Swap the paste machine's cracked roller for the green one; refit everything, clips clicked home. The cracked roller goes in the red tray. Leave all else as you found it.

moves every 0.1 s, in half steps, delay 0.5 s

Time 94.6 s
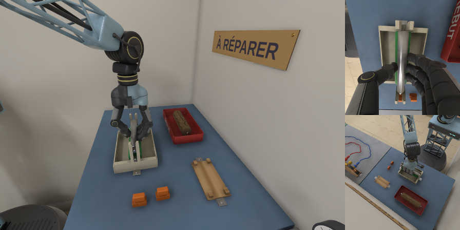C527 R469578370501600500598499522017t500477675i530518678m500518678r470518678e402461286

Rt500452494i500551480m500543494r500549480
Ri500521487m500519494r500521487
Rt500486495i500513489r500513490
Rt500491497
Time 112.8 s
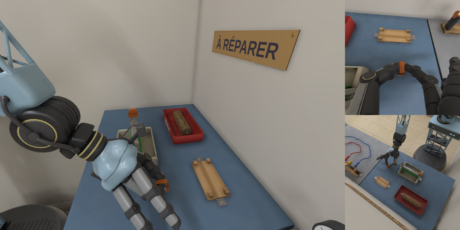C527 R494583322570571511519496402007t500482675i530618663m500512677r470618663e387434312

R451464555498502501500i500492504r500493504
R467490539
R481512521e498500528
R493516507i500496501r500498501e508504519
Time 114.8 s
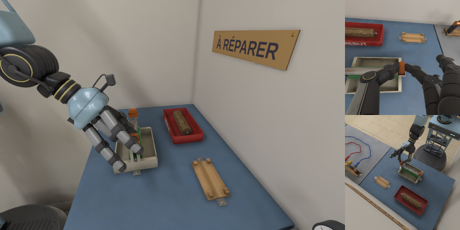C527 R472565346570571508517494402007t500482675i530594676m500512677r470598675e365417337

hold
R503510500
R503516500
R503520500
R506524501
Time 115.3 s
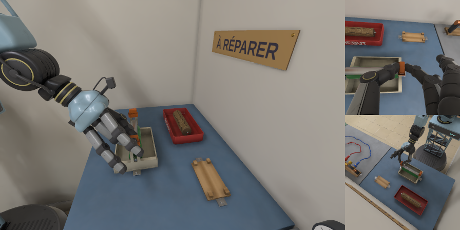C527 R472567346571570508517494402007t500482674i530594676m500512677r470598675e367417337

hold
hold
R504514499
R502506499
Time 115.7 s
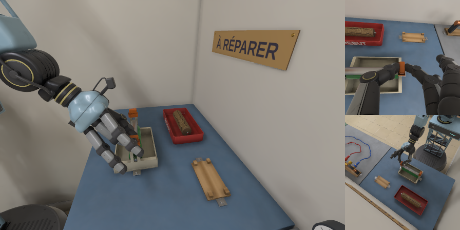C527 R472567346571570508517494402006t500483674i530594676m500512677r470598675e367418336

R500500500
R500496500
R500496500
R500496500
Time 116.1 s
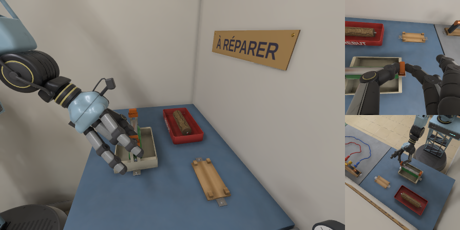C527 R472567346571570508517494402006t500483674i530594676m500513677r470598675e368418337

hold
hold
R500498500t500515493m500476488
R500500500t500500499m500499500
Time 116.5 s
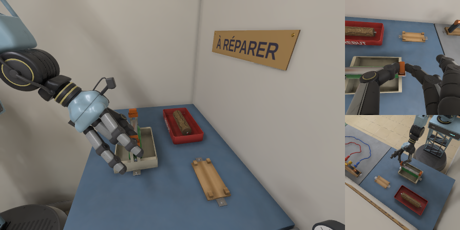C527 R472567346570571508517494402007t500483674i530594676m500512677r470598675e366418336

R500502500t500499500m500501500
hold
Rt500499500
Ri500502499m500501500r500502499
Rt500495500i500506498m500505500r500505497
R500498500t500489501i500517491m500512500r500515491
R500480500t500485501i500520489m500515500r500519487
R500458500t500486501i500519488m500514500r500516489
R490442503t500487501i500514490m500512501r500513490
R478436504t500488500i500509492m500512500r500508493
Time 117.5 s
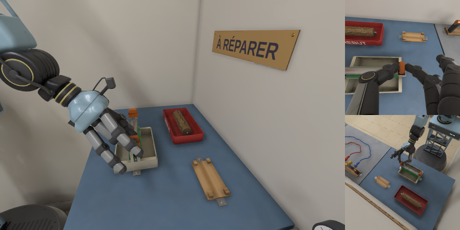C527 R472567346570571508517494402012t500480675i530594676m500515678r470598675e367417336

R460438507i500506495r500506495
R450444509t500495500
R454458508t500499500i500502498m500502500
R466470507
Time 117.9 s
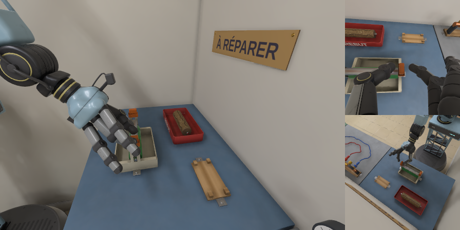C527 R472563346570571508517494402038t500468675i530614665m500529678r470615664e363416336

R482486503
hold
hold
hold
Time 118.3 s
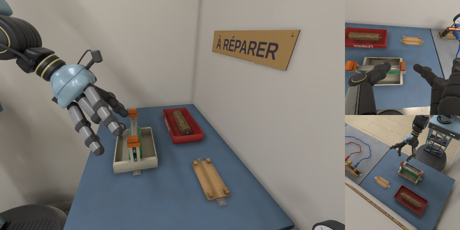C527 R465550348570570508517494402060t500457676i530624657m500540678r470624657e346409337

hold
hold
hold
hold
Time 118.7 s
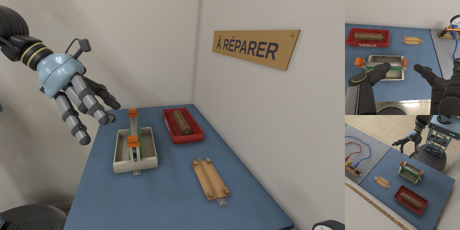C527 R460546348570571508517494402060t500457676i530624657m500540678r470625657e338407337

hold
hold
hold
hold
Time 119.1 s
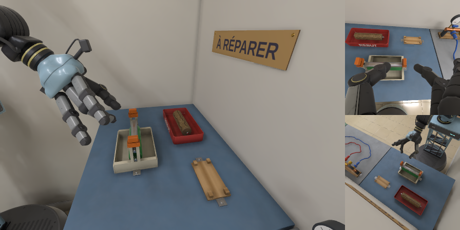C527 R460546348570571508517494402060t500457676i530624657m500540678r470625657e338407337

hold
hold
hold
hold
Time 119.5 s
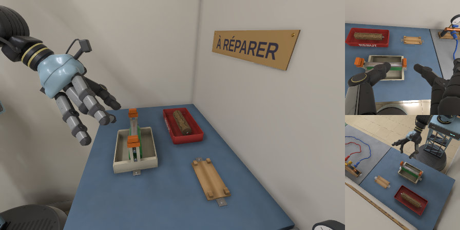C527 R460546348570571508517494402060t500457676i530624657m500540678r470625657e338407337

done
